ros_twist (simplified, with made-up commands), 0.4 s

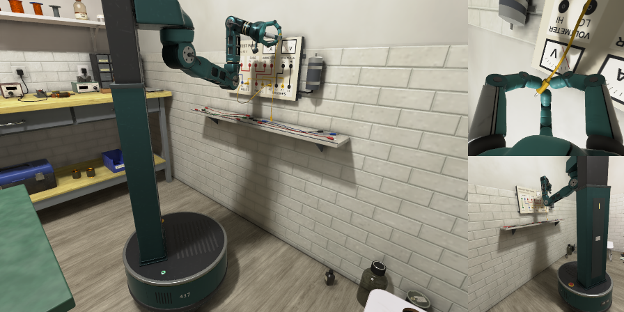R 586 105 1240, 97 -15 -18, 19 95 23, 15, tips 0 -16 136, 14 8 136, -13 8 136. Base. Camera -40 -1054 1133, 30 88 -37, 95 -32 1

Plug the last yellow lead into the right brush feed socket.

twist: {linear: {x: 0.030, y: -0.080, z: -0.134}, angular: {x: 0.08, y: -0.02, z: -0.05}}
gripper: {position: 0.000}
thumb: {thumb_x: 0.000, thumb_y: 0.000, thumb_z: 0.000}
index: {index_x: 0.000, index_y: 0.000, index_z: 0.000}
middle: {middle_x: 0.000, middle_y: 0.000, middle_z: 0.000}
cmd_vel: {linear: {x: 0.000, y: 0.000}, angular: {z: 0.000}}
